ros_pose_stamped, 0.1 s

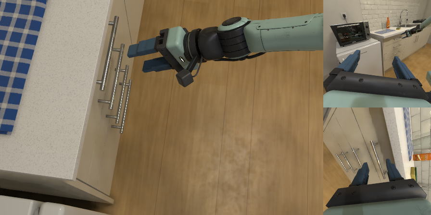R 110 -729 864, 65 -56 -52, 27 -47 84, 50. L 333 54 1021, 20 -97 -10, -95 -17 -28, 94. Camera 287 -416 1605, -18 -25 -95, -80 60 0
right_pose: {position: {x: 0.1097, y: -0.7295, z: 0.8639}, orientation: {x: 0.822, y: 0.290, z: 0.242, w: 0.426}}
right_gripper: {position: 0.0503}
left_pose: {position: {x: 0.3331, y: 0.0544, z: 1.0206}, orientation: {x: 0.503, y: -0.544, z: 0.575, w: 0.347}}
left_gripper: {position: 0.0940}

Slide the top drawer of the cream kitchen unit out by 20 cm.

right_pose: {position: {x: 0.1200, y: -0.7436, z: 0.8505}, orientation: {x: 0.820, y: 0.336, z: 0.183, w: 0.426}}
